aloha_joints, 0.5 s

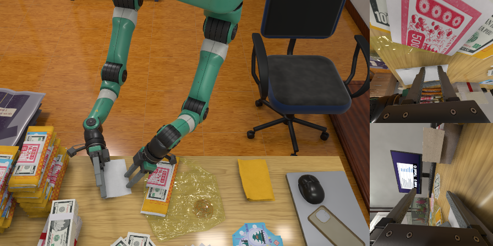R joints -17 42 43 -92 28 -1, 607 104 64, 70 71 -10, -7 -7 -99, 80. L joints 6 34 87 -153 95 139, 517 139 16, 42 -42 -81, 70 71 0, 32. Torso joints 105. Base. Camera 928 571 998, -57 -31 -76, -50 87 2
[0.098, 0.595, 1.519, -2.667, 1.664, 2.418, 0.40, -0.293, 0.726, 0.743, -1.601, 0.495, -0.022, 0.99, 0.105, 0.000, 0.000, 0.000]

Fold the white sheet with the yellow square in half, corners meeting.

[0.096, 0.592, 1.517, -2.672, 1.663, 2.417, 0.40, -0.303, 0.722, 0.732, -1.571, 0.486, -0.055, 0.99, 0.105, 0.000, 0.000, 0.000]
